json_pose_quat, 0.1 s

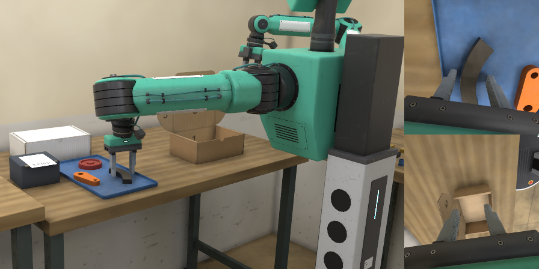R 506 -186 284, 1 18 -98, -100 2 -1, 44. L 472 420 26, 0 0 -100, 17 99 0, 53. Base. Camera -840 1307 571, 71 -66 -25, -67 -74 5
{"right": {"position": [0.506, -0.186, 0.284], "rotation": [0.066, -0.698, 0.710, 0.060], "gripper": 0.044}, "left": {"position": [0.472, 0.420, 0.026], "rotation": [0.001, -0.086, -0.996, 0.000], "gripper": 0.053}, "base": [0.000, 0.000, 0.000]}

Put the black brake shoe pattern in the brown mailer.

{"left": {"position": [0.472, 0.420, 0.022], "rotation": [0.002, -0.086, -0.996, 0.000], "gripper": 0.013}, "base": [0.000, 0.000, -0.001]}
